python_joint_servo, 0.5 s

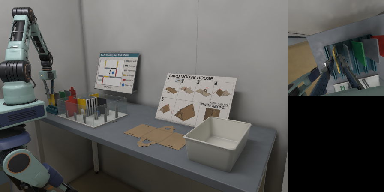R joints -49 33 -3 103 3 44 -45, 365 360 105, 0 0 -100, 100 0 0, 19. Torso joints 354. Base. Camera -366 -1081 427, 77 60 -23, 61 -79 -2
arm.servo_j([-0.861, 0.574, -0.052, 1.797, 0.045, 0.773, -0.787])
arm.gripper.move(0.019)
torso.move(0.354)
base.move(0.000, 0.000, 0.000)

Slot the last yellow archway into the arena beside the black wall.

arm.servo_j([-0.860, 0.574, -0.051, 1.796, 0.044, 0.774, -0.791])
arm.gripper.move(0.000)
